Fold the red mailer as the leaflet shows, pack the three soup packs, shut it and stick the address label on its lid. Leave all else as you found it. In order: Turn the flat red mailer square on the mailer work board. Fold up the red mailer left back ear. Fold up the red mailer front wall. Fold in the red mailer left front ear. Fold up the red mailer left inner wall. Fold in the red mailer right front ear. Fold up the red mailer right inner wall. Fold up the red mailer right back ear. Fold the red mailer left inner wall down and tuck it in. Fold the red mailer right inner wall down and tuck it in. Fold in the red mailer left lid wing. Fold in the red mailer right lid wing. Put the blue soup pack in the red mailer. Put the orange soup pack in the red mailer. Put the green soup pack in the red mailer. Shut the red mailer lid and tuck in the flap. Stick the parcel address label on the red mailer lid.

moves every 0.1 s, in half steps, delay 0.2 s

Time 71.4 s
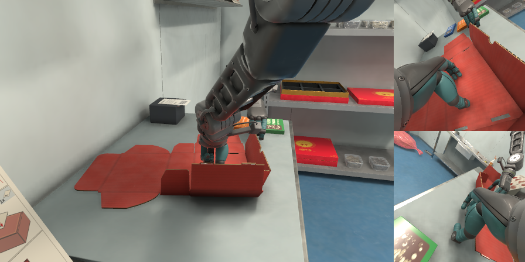C521 R551595483500599489497489401027t516517606i516576607m506544574r490540566e563466539 L514592421501600501507501400066t515495624i524414625m507414625r490460566e529487328

hold
Lt499497500m500496501
R498500504
Lt499497500m500495501
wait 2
L500522496i500498500
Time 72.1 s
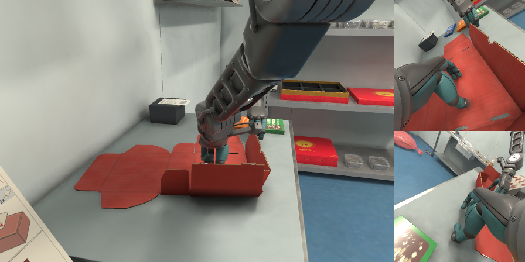C521 R551595483500599489497489401027t516517606i516576607m506544574r490540566e563466540 L514592420501600501507501400066t515494624i523413625m506413625r490460566e529487328

L500526496t499497501m500495502
L498528496
L500530494t499496501i500497500
Lm500493502
R500498502 L500532492t499494500i500496500
Li500495500m500492502
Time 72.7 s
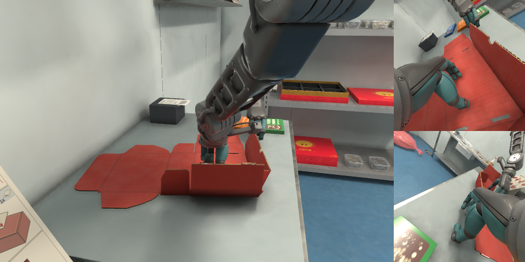C521 R551595483500599489497489401027t516517606i516576607m506544574r490540566e563466540 L514592421501600501508501400066t515496624i524414625m506415625r490460566e529487329

hold
Lt499493500i500495500m500491502
R488498504 Li500495500
R466496504502500500500 Lt499493501i500495500m500491502
R448494504 Lt499493501i500495500m500491502
R444494506
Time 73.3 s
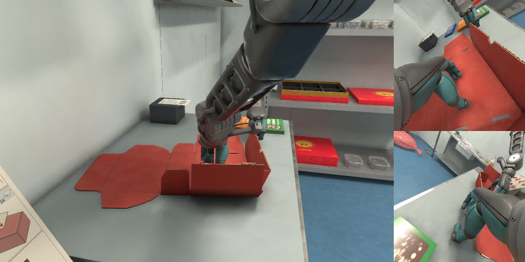C521 R550595483500599489497489401027t516517606i516576607m506544574r490540566e562466540 L514592420500600501508501400066t515495624i524413625m506414625r490460566e529487329

R442496504 Lm500491502
R440498504 L500530496t499493501
R442498496
R446498488e470512504 Lm500490503
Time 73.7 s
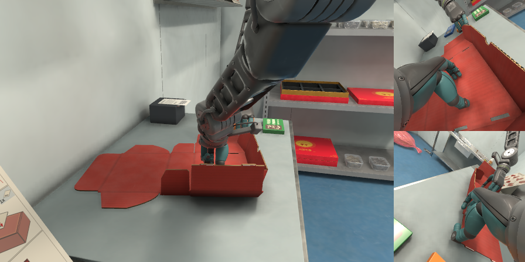C521 R539594484500599490497490401027t516517606i516576607m506544574r490540566e555467544 L514592420500600501508500400066t515494624i524413625m506413625r490460566e529487329

R450500478e472516500 Lm500490502
R456500468e470518496
R464498458e470518494 L500530494500500500500t499495500m500494502
R476498452 Lt500491500i500505501m500502501r500500498
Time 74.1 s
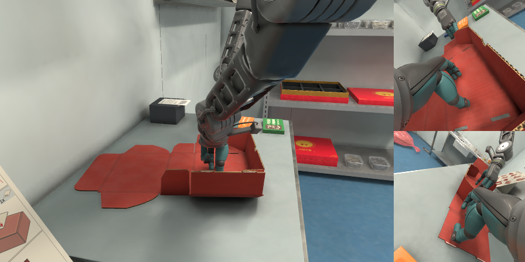C521 R527594481500599490498490401027t516517606i516576607m506544574r490540566e548470545 L514592421500600500508500400068t515495625i524410625m507414625r490460566e530488329

R488500448 Lt500483499i499510500m499506500r500500497
R498500446i500501500 Lt501478499i499512500m499508499
R510498448 Lt501478499r500500497
R522498450i500501501 Lt500480499i499510500m500504500r500500497
